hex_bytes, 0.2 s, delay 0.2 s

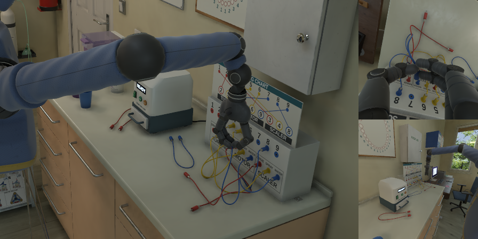R 223 806 1482, 1 100 4, -76 -2 65, 0, tips 0 -12 159, 15 3 161, -15 12 160. Base. Camera 1909, 2 44 90, 100 -5 0

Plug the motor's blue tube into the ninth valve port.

6F66B686780C7F7934FFF800800800800800800800800800800800800
